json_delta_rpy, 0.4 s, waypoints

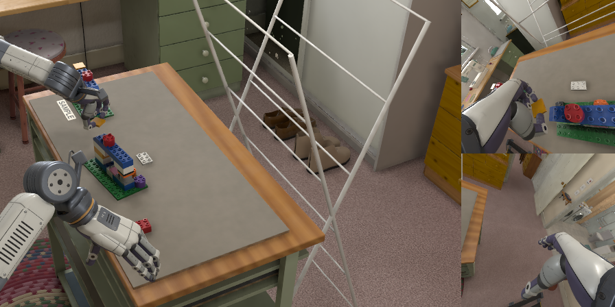R 615 -107 295, 0 0 -100, 100 0 0, 96, tips 15 -12 123, 21 106 124, 4 106 125, -13 107 122, -28 104 102. L 394 544 133, 0 1 -100, -32 -95 -1, 16, tips 17 -25 106, 17 -68 107, 6 -44 68, -10 -41 61, -21 -40 55. Base. Camera 855 -947 1214, -5 79 -61, 100 9 4

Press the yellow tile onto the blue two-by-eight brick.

{"right": {"position": {"x": 0.1, "y": -0.2, "z": -0.1}}, "left": {"position": {"x": 80.3, "y": -91.9, "z": 31.0}, "rotation": {"roll": 0.0, "pitch": 0.1, "yaw": -22.1}, "grip": 0.14, "thumb": {"thumb_x": -0.1, "thumb_y": -0.4, "thumb_z": -0.8}, "index": {"index_x": 0.0, "index_y": 2.7, "index_z": -0.9}, "middle": {"middle_x": 0.0, "middle_y": 0.0, "middle_z": 0.7}, "ring": {"ring_x": -0.1, "ring_y": 0.8, "ring_z": 0.7}, "little": {"little_x": 0.2, "little_y": 0.0, "little_z": -0.2}}}
